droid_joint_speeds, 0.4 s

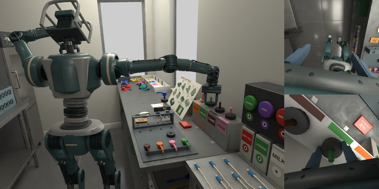R joints 21 96 -56 37 122 -75 141, 180 -803 189, 0 0 -100, 37 93 0, 52. L joints 142 41 -102 112 134 -97 70, 322 144 487, 0 0 -100, 0 -100 0, 110. Torso joints 475. Base. Camera -968 -473 595, 96 9 -28, 8 -100 -5

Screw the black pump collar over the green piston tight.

[0.00, 0.00, 0.00, 0.00, -0.01, -0.01, 0.02, 0.42, 0.00, 0.00, 0.00, 0.00, 0.00, 0.00, 0.00, 0.00, 0.000, 0.000, 0.000, 0.000]
